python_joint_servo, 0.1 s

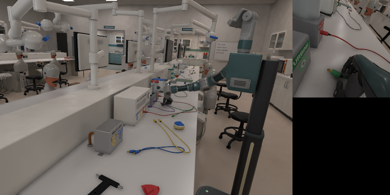R joints 49 23 -60 57 13 -87 131, 660 -258 855, 29 0 -96, -3 -100 -1, 14, tips 18 27 106, 17 67 107, 6 43 75, -10 40 66, -22 39 60. Torso joints 817. Base. Camera -26 1240 1385, 49 -83 -27, -85 -53 6
arm.servo_j([0.853, 0.403, -1.051, 1.001, 0.231, -1.510, 2.288])
arm.gripper.move(0.014)
arm.move_thumb(0.018, 0.027, 0.106)
arm.move_index(0.017, 0.067, 0.107)
arm.move_middle(0.006, 0.043, 0.075)
arm.move_ring(-0.010, 0.040, 0.066)
arm.move_little(-0.022, 0.039, 0.060)
torso.move(0.817)
base.move(0.000, 0.000, 0.000)

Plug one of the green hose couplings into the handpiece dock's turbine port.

arm.servo_j([0.853, 0.398, -1.052, 0.989, 0.231, -1.504, 2.287])
arm.gripper.move(0.012)
arm.move_thumb(0.018, 0.029, 0.107)
arm.move_index(0.017, 0.065, 0.108)
arm.move_middle(0.006, 0.044, 0.074)
arm.move_ring(-0.010, 0.041, 0.066)
arm.move_little(-0.021, 0.040, 0.060)
